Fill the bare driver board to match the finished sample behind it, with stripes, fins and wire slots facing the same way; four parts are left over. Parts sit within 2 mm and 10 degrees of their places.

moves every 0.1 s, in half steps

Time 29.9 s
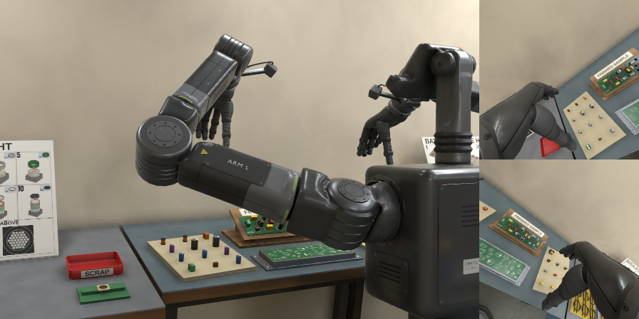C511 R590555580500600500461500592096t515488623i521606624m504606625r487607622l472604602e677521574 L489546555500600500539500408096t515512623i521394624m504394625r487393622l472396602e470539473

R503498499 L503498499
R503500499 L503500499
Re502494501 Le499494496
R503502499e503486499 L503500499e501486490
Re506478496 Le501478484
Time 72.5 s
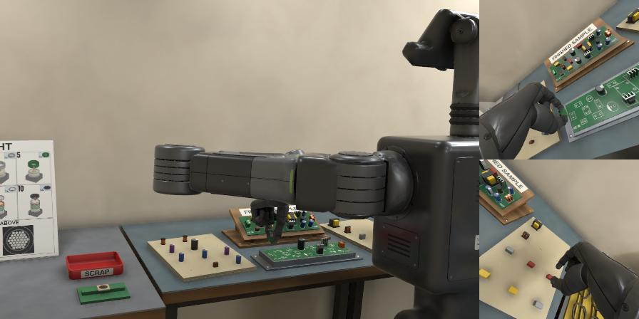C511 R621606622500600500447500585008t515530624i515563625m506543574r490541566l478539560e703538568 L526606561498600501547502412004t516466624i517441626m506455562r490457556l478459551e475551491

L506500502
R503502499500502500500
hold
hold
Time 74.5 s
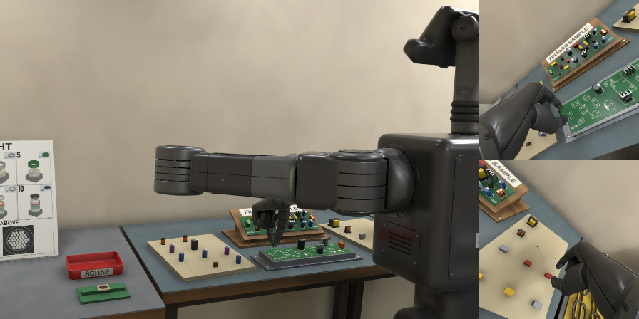C511 R622608623500600500449500586008t515530624i515563625m506543574r490541566l478539560e702539568 L527609561499600501544502410004t516466624i517441626m506455562r490457556l478459551e475552490

R499534497 L499522497499508502500
R501532498 L500516500500504500500
R501526498 L500512500
R501516498 L500506500
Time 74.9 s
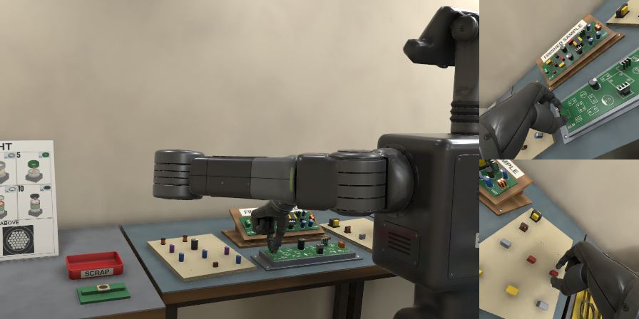C511 R621615623500600500449500586008t515530624i515563625m506543574r490541566l478539560e701542569 L526613561498600501540502408004t516466624i517441626m506455562r490457556l478459551e475554490

R499508497 L499506497
L499504497
L499504497
hold
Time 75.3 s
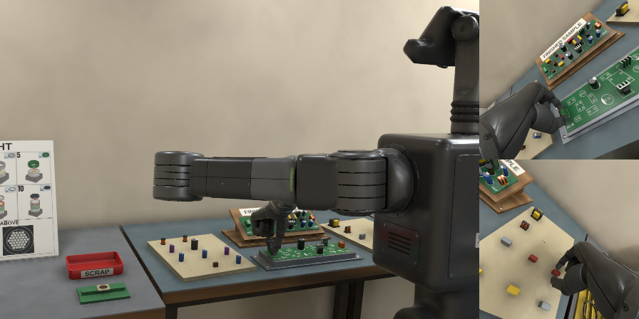C511 R621616623500600500449500586008t515530624i515563625m506543574r490541566l478539560e701542569 L526614561498600501540502409004t517466624i517441626m506455562r490457556l478459551e475554490

R501498498
hold
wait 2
L501500498
L501502498
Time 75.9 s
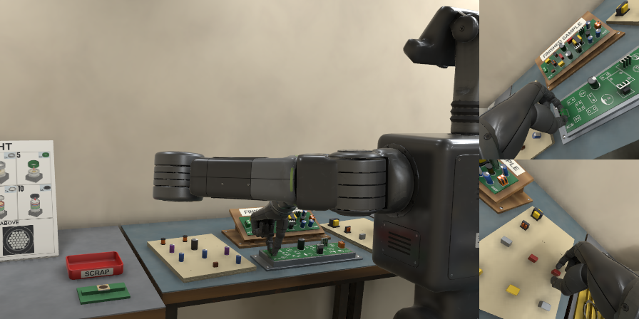C511 R621616623500600500449500586008t515530624i515563625m506543574r490541566l478539560e701542569 L526614561498600501540502409004t517466624i517441626m506455562r490457556l478459551e475555490

hold
hold
L499500497
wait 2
Rt500505500i500496500 Lt501491497i500509497
